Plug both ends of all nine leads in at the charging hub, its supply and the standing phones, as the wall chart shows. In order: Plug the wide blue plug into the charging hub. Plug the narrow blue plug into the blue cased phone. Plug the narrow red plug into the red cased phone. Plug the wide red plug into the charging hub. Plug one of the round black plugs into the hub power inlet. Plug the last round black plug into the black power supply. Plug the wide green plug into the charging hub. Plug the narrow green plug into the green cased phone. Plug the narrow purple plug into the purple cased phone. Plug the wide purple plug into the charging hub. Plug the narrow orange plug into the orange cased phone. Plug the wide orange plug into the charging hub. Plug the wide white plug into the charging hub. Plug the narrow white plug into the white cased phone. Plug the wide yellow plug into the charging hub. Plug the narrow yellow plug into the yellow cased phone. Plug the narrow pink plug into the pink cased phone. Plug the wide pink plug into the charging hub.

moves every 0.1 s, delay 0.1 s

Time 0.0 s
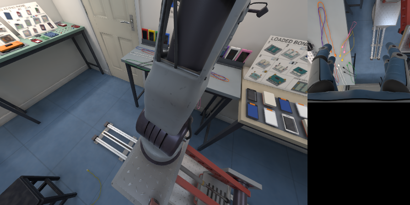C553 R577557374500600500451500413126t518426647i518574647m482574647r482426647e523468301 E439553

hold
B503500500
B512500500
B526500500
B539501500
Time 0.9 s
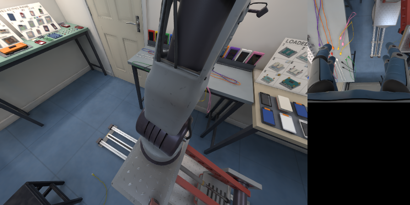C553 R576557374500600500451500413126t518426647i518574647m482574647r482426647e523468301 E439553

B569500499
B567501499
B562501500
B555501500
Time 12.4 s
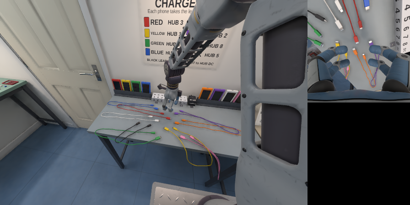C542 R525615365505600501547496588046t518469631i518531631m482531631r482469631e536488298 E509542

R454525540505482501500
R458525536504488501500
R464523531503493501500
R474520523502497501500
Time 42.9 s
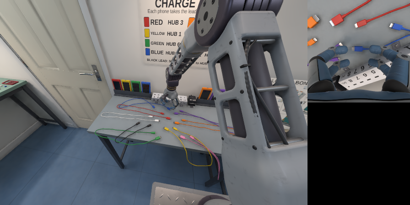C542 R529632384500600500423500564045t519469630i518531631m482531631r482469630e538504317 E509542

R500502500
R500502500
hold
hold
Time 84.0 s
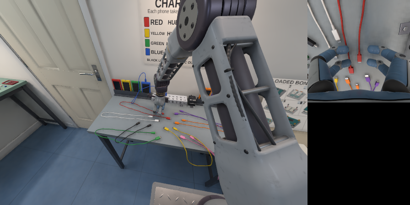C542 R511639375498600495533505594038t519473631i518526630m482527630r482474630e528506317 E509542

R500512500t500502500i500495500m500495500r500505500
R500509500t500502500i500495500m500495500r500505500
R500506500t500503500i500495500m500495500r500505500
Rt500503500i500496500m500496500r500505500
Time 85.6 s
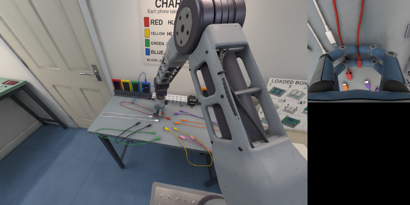C542 R511643375498600496532505595001t519491630i518507630m482514629r482487630e527509319 E509542

Rt500504500i500495500
Rt500500499i500498499m500499500r500502499
Rt500506496i500490494m500490496r500511495
Rt500511492i500482488m500483490r500518489
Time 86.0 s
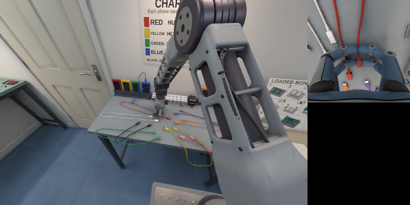C542 R510643375498600496532505595000t519492631i518506631m482515630r482487631e527509319 E509542

Rt500515490i500479485m500480488r500521486
Rt500514490
hold
hold
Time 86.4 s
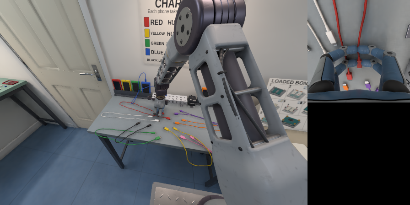C542 R511643375498600496532505595000t519492630i518506629m482513629r482489630e527509319 E509542

R497492501502501501500
R493480503506502503500
R486468508513508507500m500480488
R480465513519514512500t500514490
R472463518523517515500i500479485
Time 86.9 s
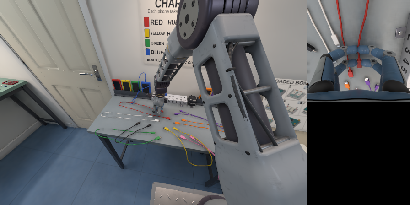C542 R508637377494600504536498593000t519492630i518506630m482513629r482489630e528503314 E509542

R466462521524517515500r500521486
R460462523525516513500
R456462525524515512500
R453465527523514512500
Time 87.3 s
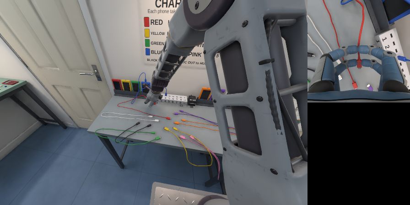C542 R494621386480590539559479578000t519492630i518506630m482513629r482489630e527494303 E509542

R451466529523513511500
R448469529522513510500
R447470529522513510500
R447473530522513511500
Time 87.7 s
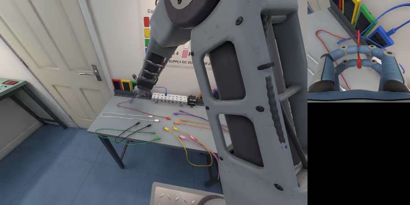C542 R475607398478569569576468557000t519492630i518506630m482513629r482489630e518494299 E509542

R447475530522514511500
R446478531522516512500
R446480531523518513500
R448484530523520514500
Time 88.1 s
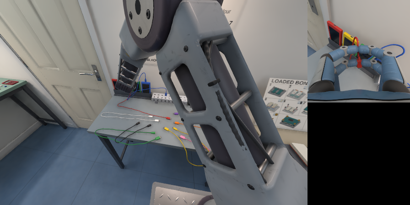C542 R455596411486543589590467530000t519492630i518506631m482513629r482489630e503503301 E509542

R453488528522520515500
R459492525521520516500
R465496523519517516500
R468500522515511514500i500478483
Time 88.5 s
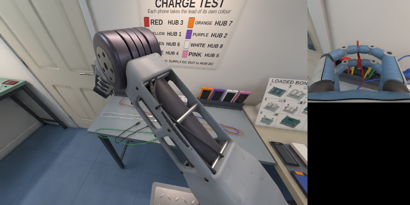C542 R437589423507514599598483496000t519493630i518506631m482513629r482489630e485524306 E509542

R472502523511504510500
R481505520508501507500
R490507516506500504500
R496507509
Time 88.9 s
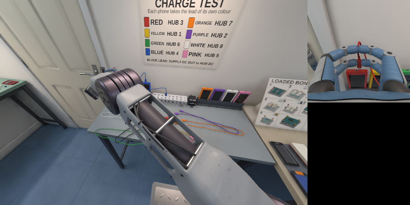C542 R426589432516500599599500484000t519493630i518506631m482513629r482489630e476547310 E509542

R498505504
R499503500
R500504500
hold
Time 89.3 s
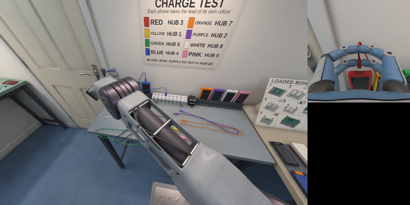C542 R425591434516498599599502484000t519493630i518506631m482513629r482489630e475553312 E509542

R500502500
hold
hold
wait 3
R500502501
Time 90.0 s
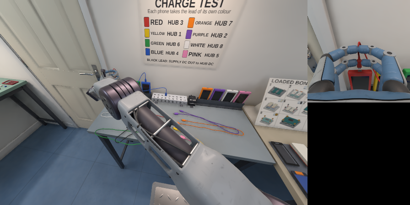C542 R425592434516497599599502484000t519493630i518506631m482513629r482489630e475553312 E509542

R500504502500500499500
R501506502
R501506501
R500506500
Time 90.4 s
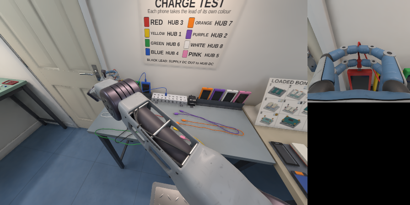C542 R425594434516497599599501484000t519493630i518506631m482513629r482489630e475555312 E509542

R500506500
R500505500
R500507500
R500508500
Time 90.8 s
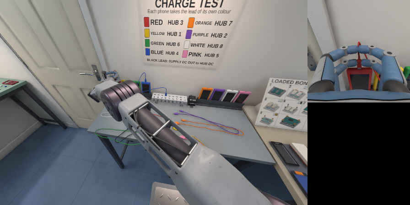C542 R425595435516497599599501484000t519493630i518506631m482513629r482489630e475556313 E509542

R500510500
R500512500
R500513500t500514490m500480487
R500515500
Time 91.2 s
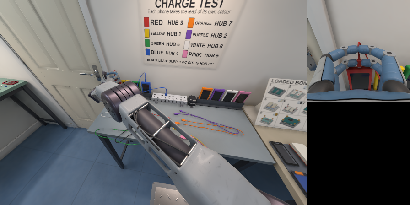C542 R425596435516497599599501484000t519492630i518506631m482513629r482489630e475557313 E509542

R500514500
R500516499
R500517499499500499500
R500519500
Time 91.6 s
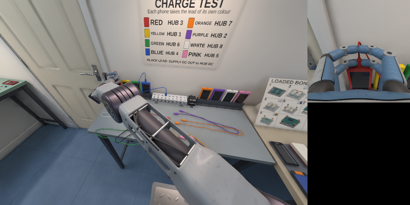C542 R425598435516497599599501484000t519492630i518506631m482513629r482489630e475559313 E509542

R500500501500500500500
hold
R500500500500500500500
hold
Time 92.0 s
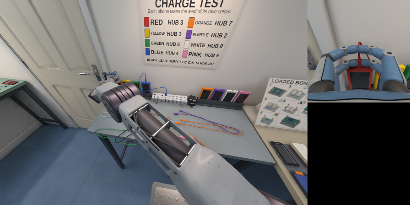C542 R425597435516497599599501484000t519492630i518506631m482513629r482490629e475558313 E509542

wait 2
R500501499t499512491i500481485m500482489r500517489
R500500498t499500498i500496494m500494496r500504496
R500500497t500484500i500516499m500511500r500487501
R500500497t500477500i500525500m500518501r500479501
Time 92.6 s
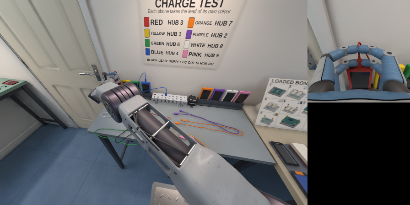C542 R425597434516497599599501484000t518492630i518506631m482513629r482490629e475558313 E509542

R499499493t500477501i500529502m500520502r500478502
R498498488499500499500t500488500i500517501m500513501r500486501
R500497484498499497500t500497500i500506500m500505500r500495500
R505497483495498495500
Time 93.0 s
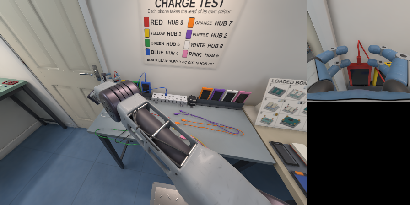C542 R425597431516497599599500484047t518468631i518531631m482531631r482469631e474555311 E509542

R511499484490492490500m500499500
R517501485485485486500
R526503486481481484500
R533506484479480484500
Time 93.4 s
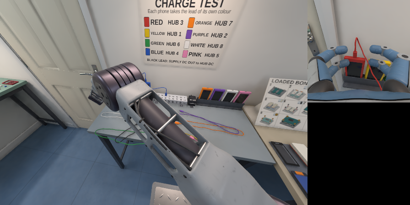C542 R428597425505508600599486496047t518469631i518531631m482531630r482468630e479537308 E509542

R540508482478479485500
R547511479478479485500
R553513476477481486500
R556515473477483486500
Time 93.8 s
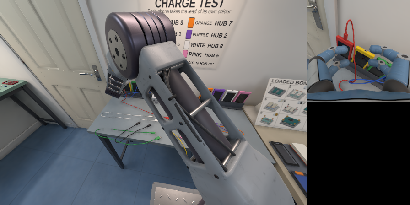C542 R443601417483537591590469530046t518469631i518531631m482531630r482468630e496513306 E509542

R557516472477484487500
R556517472478485488500
R555517471479487488500
R555517470479488488500
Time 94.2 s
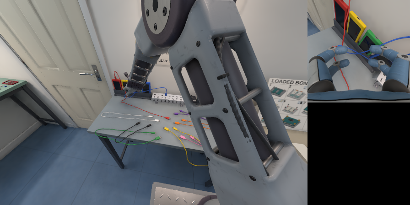C542 R465608405473566570574468559046t518469631i518531631m482531630r482468630e513499304 E509542

R554517469479488488500
R554519468478488487500
R552520466477487486500
R549520467477486485500
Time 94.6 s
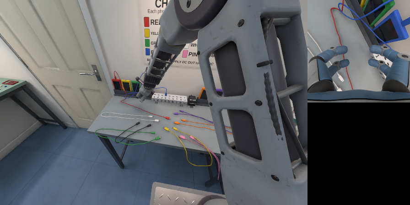C542 R486616391477587544558476578046t518469631i518531631m482531630r482468630e525494302 E509542

R545519467476486484500
R542520468477487484500
R538520470481492488500
R533520473487499493500
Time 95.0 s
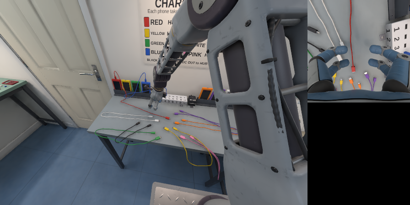C542 R508625374493600507536496593046t518469631i518531631m482531630r482468630e530495307 E509542

R524519480492502496500
R515516486494502498500
R507512494
R502507498
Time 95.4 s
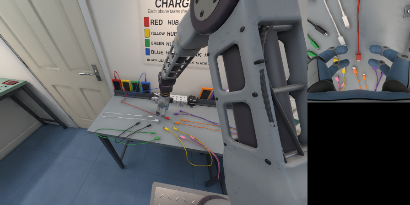C542 R517632365498600495538505593046t518469631i518531631m482531630r482468630e532498309 E509542

hold
R499501500
R500501500
hold
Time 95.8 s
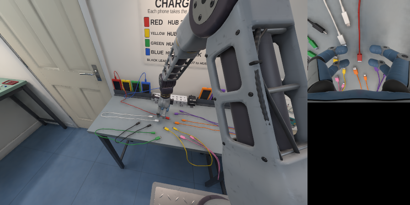C542 R517633365498600495538505592046t518469631i518531631m482531630r482468630e532498310 E509542

hold
hold
R499504501t500502500i500496500m500497500r500503500
R498508501t500503500i500495500m500495500r500505500
R498511501t500504500i500495500
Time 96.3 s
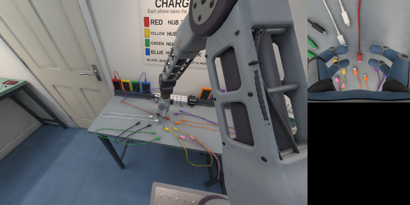C542 R517634365498600495538505592046t518469631i518531631m482531630r482469630e532498310 E509542

R499512501t500506500i500495500m500495500r500505500
R499512501i500495500m500495500r500505500
R499511501i500495500m500495500r500505500
R499510500t500502500i500495500m500495500r500505500
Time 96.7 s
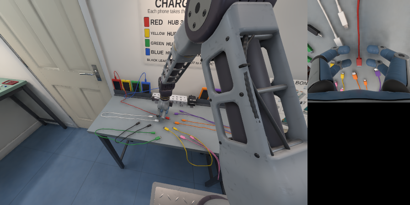C542 R516639366498600495538505592032t518476631i518524631m482524630r482475630e531502314 E509542

R499510500t500502500i500495500m500495500r500505500
R499508500t500503500i500495500m500495500r500505500
R500506500t500503500i500495500m500495500r500505500
R500504500t500504500i500495500m500495500r500505500
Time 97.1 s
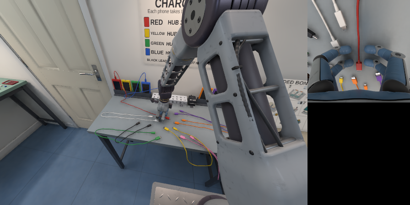C542 R516642366498600495538505592025t518478631i518519631m482519630r482480630e530504315 E509542

R500504500t500504500i500495500m500495500r500505500
Rt500504500i500495500m500495500r500505500
Rt500505500i500495500m500495500r500505500
Rt500505500i500495500m500495500r500505500
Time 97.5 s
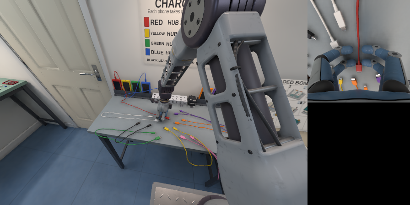C542 R516643366497600495538506592016t518481630i518513631m482513630r482486630e530504316 E509542

Rt500505500i500495500m500495500r500505500
Rt500505500i500495500m500495500r500505500
Rt500504500i500495500m500495500r500505500
Rt500504500i500495500m500501500r500499500
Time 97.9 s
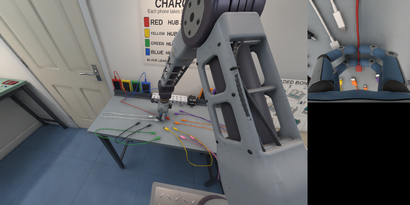C542 R516643366497600495538506592004t518487630i518508630m482508630r482491631e530504316 E509542

Rt500504500i500495500r500499499
Rt500504500i500495500m500501500
Rt500502500i500498500
Rt500503498i500494496m500494497r500506497
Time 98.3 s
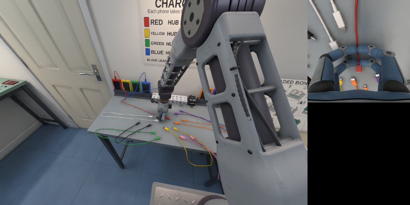C542 R516643366498600496538505592000t518491631i518505631m482509630r482490630e530504316 E509542

Rt500504498i500493496m500493497r500507497
Rt500503498i500494497m500495498
Ri500494497
hold
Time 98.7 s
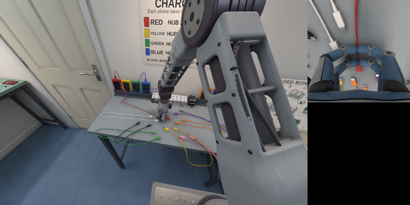C542 R516643366498600496538505592000t518491630i518504631m482508630r482491630e530504316 E509542

hold
R501496500501500500500
R501485502504502501500
R501475506510507503500t500504498
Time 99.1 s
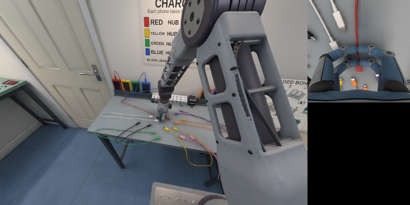C542 R516643366498600496538505592000t518491631i518504631m482508630r482491630e530504315 E509542

R501470510517514505500m500495497
R501470514522518507500
R501470517524520509500
R501472521524520510500
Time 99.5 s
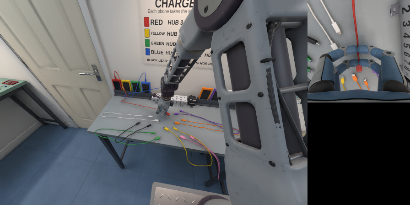C542 R516632370492598518553489584000t518491631i518504631m482508630r482492630e533494306 E509542

R502473524523519510500
R501474527523518510500
R501475529524518511500
R500479531524518511500
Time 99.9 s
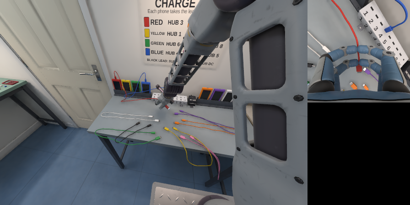C542 R516620381489586551575474560000t518491631i518504631m482508630r482492630e535488298 E509542

R501482532524518512500
R500485533524517512500
R500488533524516512500
R500494533525516512500
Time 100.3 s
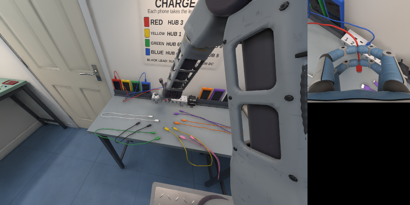C542 R517612395493562578591473530000t518491631i518504631m482508630r482492630e533491301 E509542

R501498532525515512500
R500503529526514512500
R501506525527512512500
R501510521526511510500
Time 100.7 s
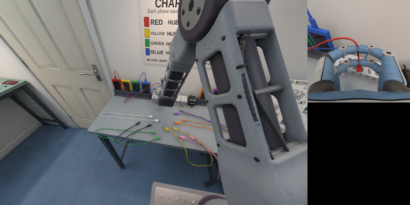C542 R517609408503532595599484502000t518491631i518505631m482508630r482492630e526502313 E509542

R501511516524509509500
R500510511520507507500
R502509506515504505500
R501506503509502503500
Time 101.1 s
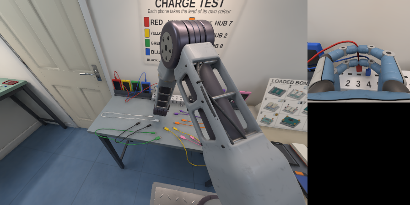C542 R518612415513502599599498487000t518491631i518505631m482508630r482492630e519521325 E509542

R500506502504501501500
R499504501
R500504500
R500502500
